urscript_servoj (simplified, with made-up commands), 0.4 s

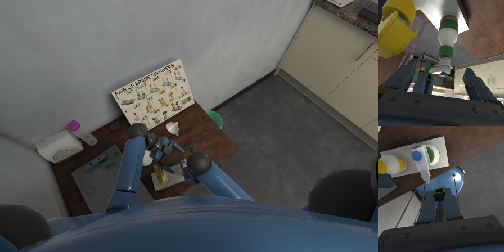R joints -42 -17 119 0 -99 -150, 269 -45 196, 3 3 -100, 21 -98 -3, 19. L joints -10 -2 95 41 -105 -102, 346 26 200, -33 -58 -74, 87 -49 0, 94. Torso joints 843. Base. Camera 95 -7 990, 47 -5 -88, -10 -100 0
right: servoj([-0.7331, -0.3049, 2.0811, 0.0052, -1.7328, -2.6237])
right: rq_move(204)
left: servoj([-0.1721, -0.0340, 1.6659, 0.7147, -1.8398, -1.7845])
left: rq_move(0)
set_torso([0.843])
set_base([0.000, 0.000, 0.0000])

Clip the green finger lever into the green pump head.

right: servoj([-0.7890, -0.2538, 2.0142, 0.0039, -1.7547, -2.6085])
right: rq_move(231)
set_base([0.000, 0.000, -0.0002])
